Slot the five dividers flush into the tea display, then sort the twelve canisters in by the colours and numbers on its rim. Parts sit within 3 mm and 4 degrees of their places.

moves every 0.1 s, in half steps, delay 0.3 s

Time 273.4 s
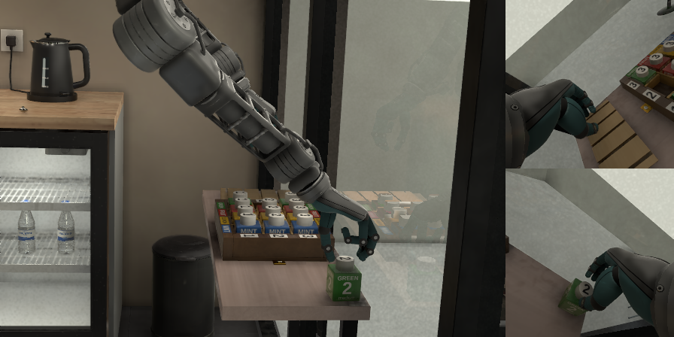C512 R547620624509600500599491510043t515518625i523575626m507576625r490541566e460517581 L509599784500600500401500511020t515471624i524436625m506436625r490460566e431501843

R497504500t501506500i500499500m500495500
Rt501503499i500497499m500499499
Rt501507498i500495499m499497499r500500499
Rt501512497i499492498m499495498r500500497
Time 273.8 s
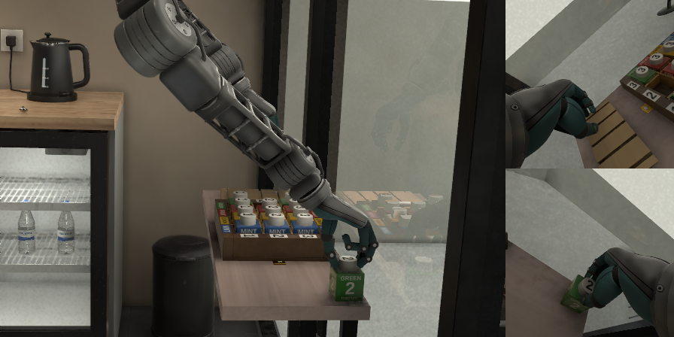C512 R547622624509600500599491510031t514524625i523570626m507570625r490541566e460519583 L509599784500600500401500511020t515471624i524436625m506436625r490460566e431501843

Rt501514497i499491498m500494498
R498502504m500494498r500500497
R493496517r500500497
R486488536
R480474563500502500500r500500497
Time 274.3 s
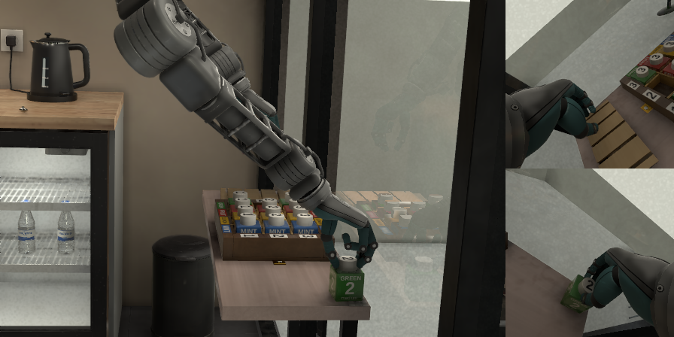C512 R547622624509600500599491510028t515526624i524569626m506569625r490541563e460519583 L509599784500600500401500511020t515471624i524436625m506436625r490460566e431501843

R476462585e499506506
R471458595t501514496r500501497e502510510
R470458597500502500500e501518516
R468458598e503524522
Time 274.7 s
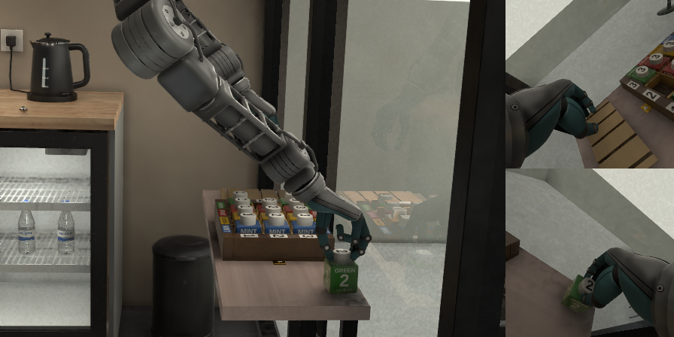C512 R544619632509600500599491510027t514526625i524568626m506569625r490541560e459520583 L509599784500600500401500511020t515471624i524436625m506436625r490460566e431501843

R471458598r500501499
R473458597
R470458597500502500500
R470458597
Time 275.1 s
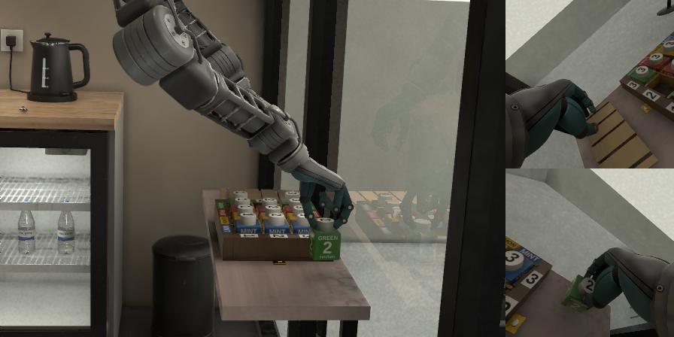C512 R538610653509600499599491508027t514526624i524568626m506569625r490542557e459524586 L509599784500600500401500511020t515471624i524436625m506436625r490460566e431501843

R471460598e513538554
R471460598498500501500e517536559
R471458595498502501500e514538566
R470458597e511538572
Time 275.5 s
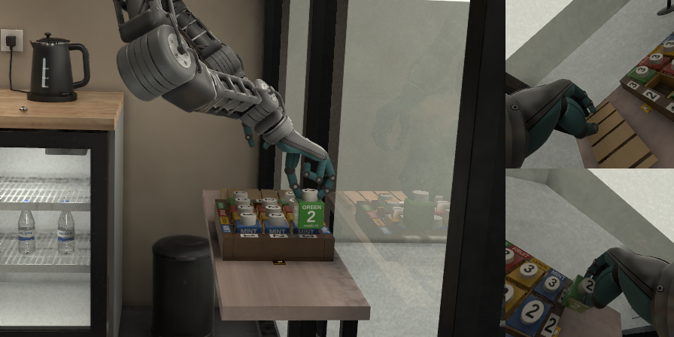C512 R532602672510600499599491507027t514526624i524568626m506569625r490542557e459532595 L509599784500600500401500511020t515471624i524436625m506436625r490460566e431501843

R470458597e510534578
R471458598e511530582
R471460598500502500500e510526588
R471460595e511522592
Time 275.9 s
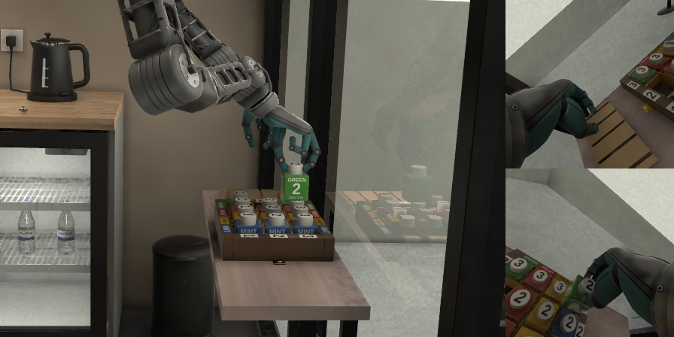C512 R525592696509600499599491506027t514526624i524568626m506569625r490542556e462540609 L509599784500600500401500511020t515471624i524436625m506436625r490460566e431502843

R471460595e509516594
R473468587501502502500e507510588
R477480575
R486506546500500500500
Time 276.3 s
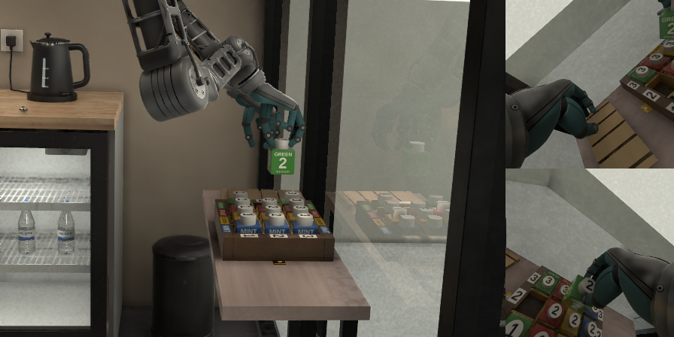C512 R518583717509600499599491505027t514526624i524568626m506569625r490542556e465546629 L509599784500600500401500511020t515471624i524436625m506436625r490460566e431501843

R495534521
R498552504
R500558500
R500560500
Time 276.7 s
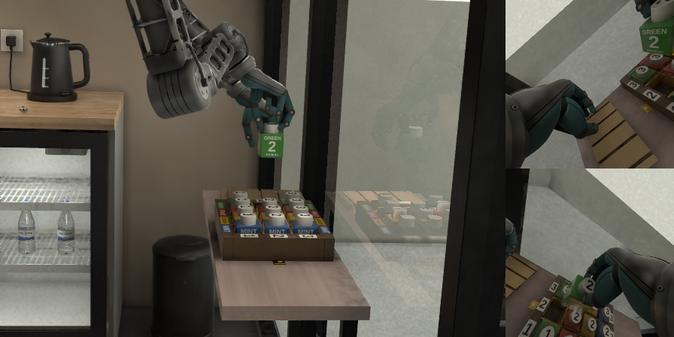C512 R514580733509600499600491504027t514526624i524568626m506569625r490542556e465547644 L509599784500600500401500511020t515471624i524436625m506436625r490460566e431501843

R500560500e496500498
R499560498e499500498
R502556499t502513497i498491498r500501499
R500550500
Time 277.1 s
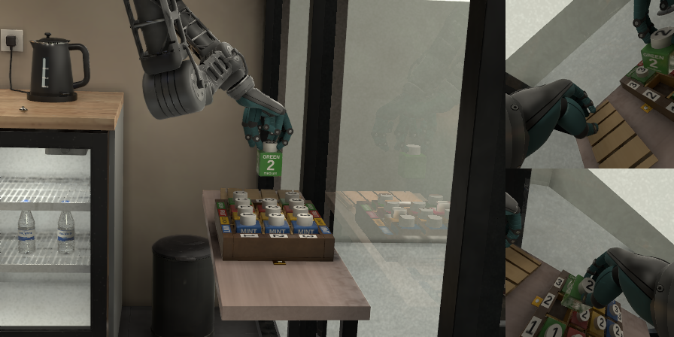C512 R514592734509600498600491505027t514526624i524568626m506569625r490542556e463548644 L509599784500600500401500511020t515471624i524436625m506436625r490460566e431501843

R498540501
R500522500
hold
R500500500
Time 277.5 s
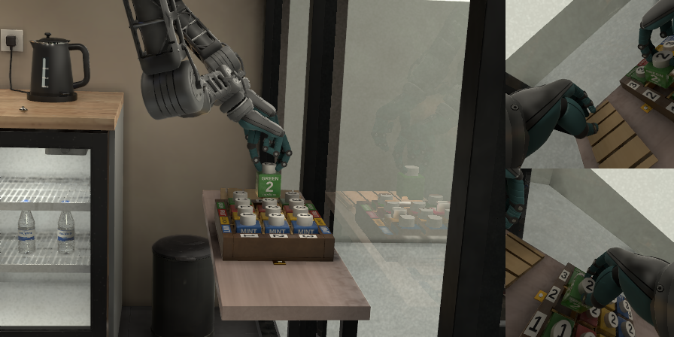C512 R514604734509600498600491505027t514526624i524568626m506569625r490543556e462548645 L509599784500600500401500511020t515471624i524436625m506436625r490460566e431501843

hold
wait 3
R499506498503502500500
R496512498504502499500
R496518498
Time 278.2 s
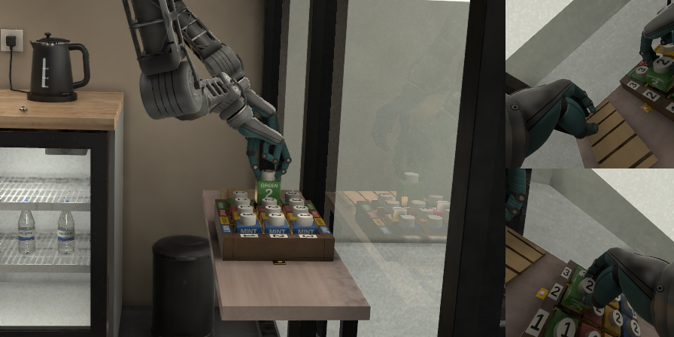C512 R513607734509600499599491505027t514526624i523568626m506569625r490543556e462548645 L509599784500600500401500511020t515471624i524436625m506436625r490460566e431501843

R499520498
R500526500
R500534500
R500536500
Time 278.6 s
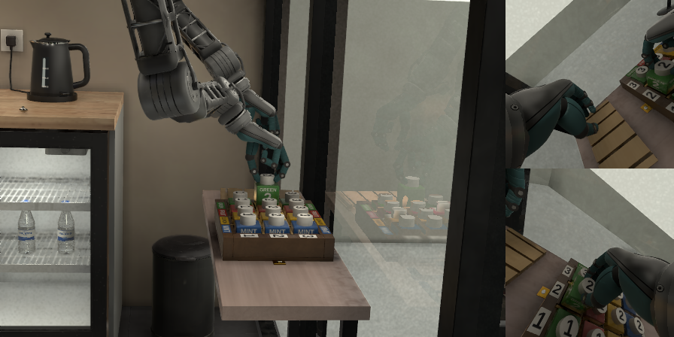C512 R513610733509600500600491504027t514526624i523568626m506568625r490543556e461548644 L509599784500600500401500511020t515471624i524436625m506436625r490460566e431501843

R500534500e505498507
R498526501
R500516500t501510498i499493498m500496499
R500508500501500502500t500503500i500498500m500499500
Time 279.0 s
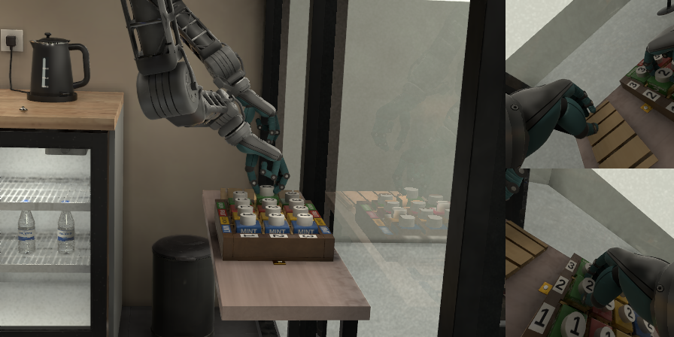C512 R513617733509600500600491504027t514526624i523568626m506568625r490543556e460548646 L509599784500600500401500511020t515471624i524436625m506436625r490460566e431501843

R500500500t500499500i500501500m500501500
Rt500497500i500503500m500503500
Rt500496500i500505500m500505500
hold
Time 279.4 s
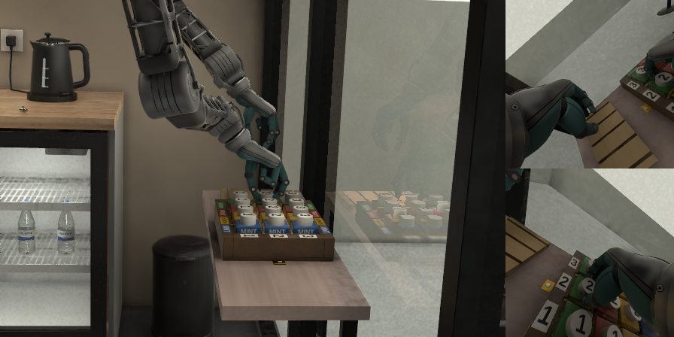C512 R513620733509600501600491504029t514525625i524569626m506569625r490543556e461548647 L509599784500600500401500511020t515471624i524436625m506436625r490460566e431501843

Rm500501500r500498503
R500498500t501499500r500499505
R500482500r500499505
R500460497r500499506
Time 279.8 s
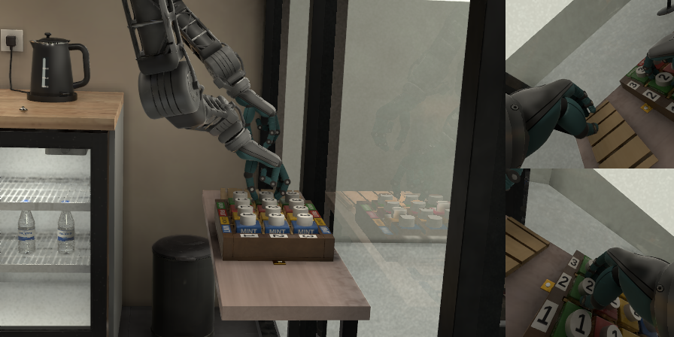C512 R513620733509600501600491504037t514521625i524573626m506573625r490543556e461548647 L509599784500600500401500511020t515471624i524436625m506436625r490460566e431501843

R502436489i500499500r500499505
R503420476t500495500i500504500m500505500r500499504
R504430446t500489500i500511500m500511500e505494438
R506450418e505490416
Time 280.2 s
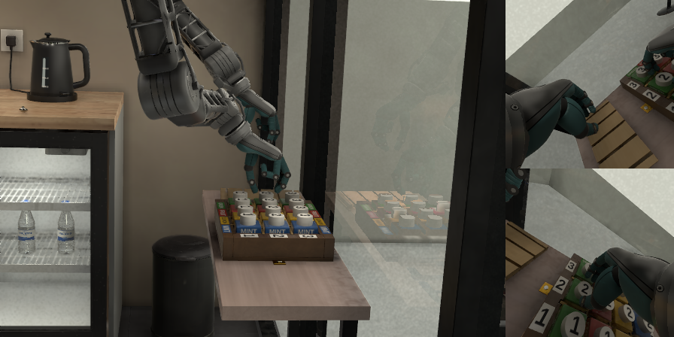C512 R513614733509600501600491504038t515520625i524574626m506573625r490541563e461548645 L509599784500600500401500511020t515471624i524436625m506436625r490460566e431501843

R510472398m500506500e499484403
R509488394e492478401
R511494393e489470400
R509494391e490464402
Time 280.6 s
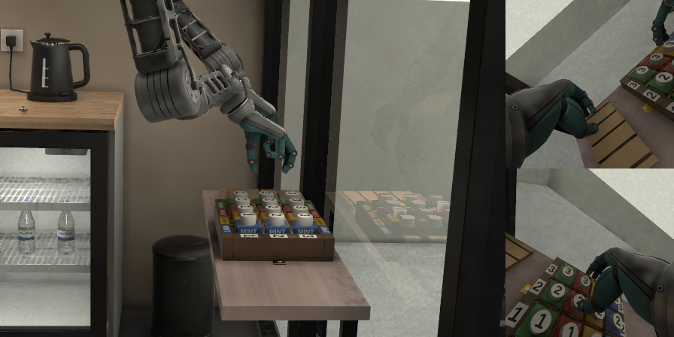C512 R514601719509600501600491504057t515511625i524584626m506583625r490540566e461547632 L509599784500600500401500511020t515471624i524436625m506436625r490460566e431501843

R509494391e489456403
R511492393e488450409
R511492393e487442411
R508494392e487436414
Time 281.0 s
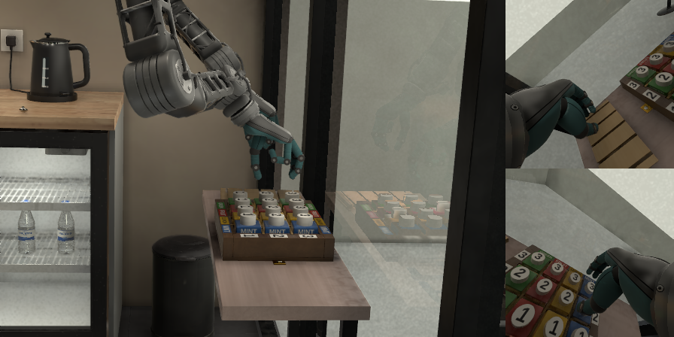C512 R516599698508600501600492504059t515510625i524584626m506584625r490540566e459541610 L509599784500600500401500511020t515471624i524436625m506436625r490460566e431501843

R509494394e487430421
R508494399e488428430
R507496422
R503496449
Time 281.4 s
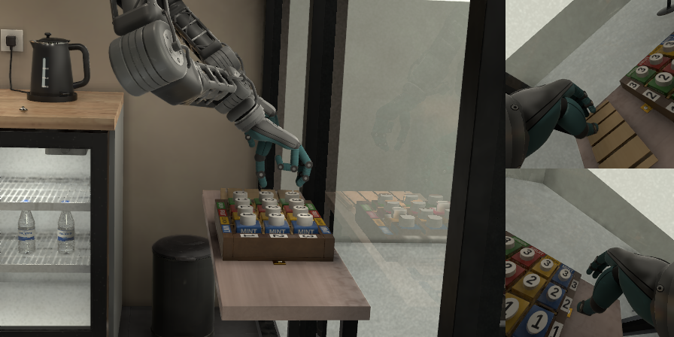C512 R518597672508600501600492504059t515510625i524584626m506584625r490540566e456528590 L509599784500600500401500511020t515471624i524436625m506436625r490460566e431501843

R501498477
hold
R502502499
hold
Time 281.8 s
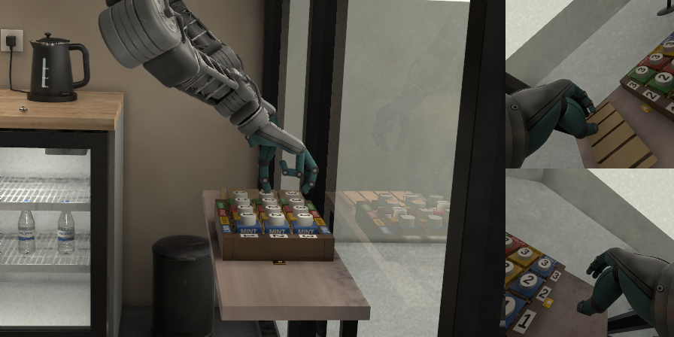C512 R519596657508600501600492504059t515510625i524584626m506584625r490540566e454516579 L509599784500600500401500511020t515471624i524436625m506436625r490460566e431501843

hold
hold
hold
hold
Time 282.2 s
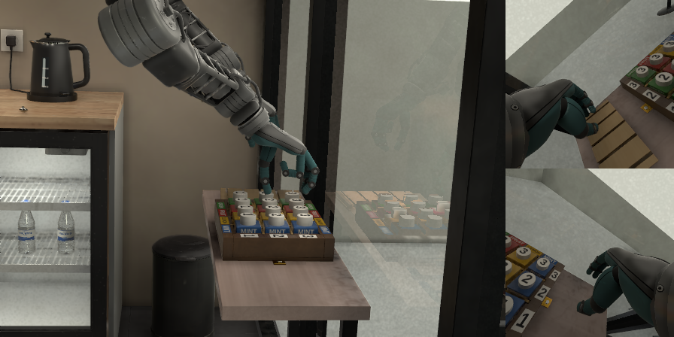C512 R519596656508600501600492504059t515510625i524584626m506584625r490540566e454515578 L509599784500600500401500511020t515471624i524436625m506436625r490460566e431501843

hold
hold
hold
hold
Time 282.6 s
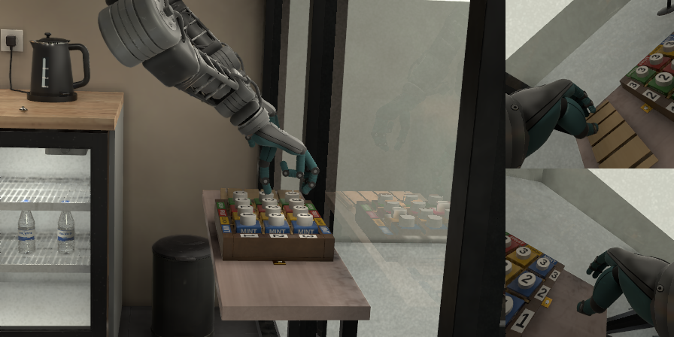C512 R519596656508600501600492504059t515510625i524584626m506584625r490540566e454515578 L509599784500600500401500511020t515471624i524436625m506436625r490460566e431501843

hold
hold
hold
hold
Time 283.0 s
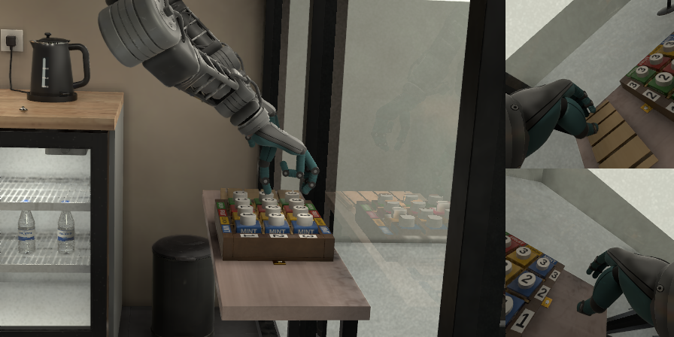C512 R519596656508600501600492504059t515510625i524584626m506584625r490540566e454515578 L509599784500600500401500511020t515471624i524436625m506436625r490460566e431501843

done
